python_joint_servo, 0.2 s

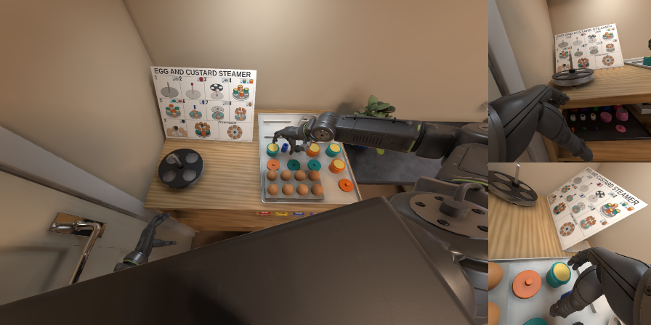R joints 55 75 -84 113 63 -31 20, 450 -271 88, -4 9 -100, 88 48 1, 70, tips 12 -2 105, 20 81 105, 5 81 105, -8 33 56, -18 33 50. L joints -53 25 7 120 92 -18 -38, 265 216 9, 27 -57 -78, -96 -9 -27, 81, tips 13 10 103, 18 -89 104, 3 -90 105, -11 -90 102, -24 -88 86. Torso joints 798. Base. Head -15 60. Camera 115 -18 632, 48 -13 -87, -26 -97 0
right.servo_j([0.960, 1.309, -1.468, 1.974, 1.097, -0.538, 0.343])
right.gripper.move(0.070)
right.move_thumb(0.012, -0.002, 0.105)
right.move_index(0.020, 0.081, 0.105)
right.move_middle(0.005, 0.081, 0.105)
right.move_ring(-0.008, 0.033, 0.056)
right.move_little(-0.018, 0.033, 0.050)
left.servo_j([-0.923, 0.437, 0.114, 2.102, 1.610, -0.314, -0.668])
left.gripper.move(0.081)
left.move_thumb(0.013, 0.010, 0.103)
left.move_index(0.018, -0.089, 0.104)
left.move_middle(0.003, -0.090, 0.105)
left.move_ring(-0.011, -0.090, 0.102)
left.move_little(-0.024, -0.088, 0.086)
torso.move(0.798)
base.move(0.000, 0.000, 0.000)
head.move(-0.260, 1.047)

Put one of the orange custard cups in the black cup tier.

right.servo_j([0.962, 1.425, -1.482, 1.895, 1.371, -0.469, -0.009])
left.servo_j([-0.923, 0.438, 0.114, 2.102, 1.608, -0.313, -0.667])
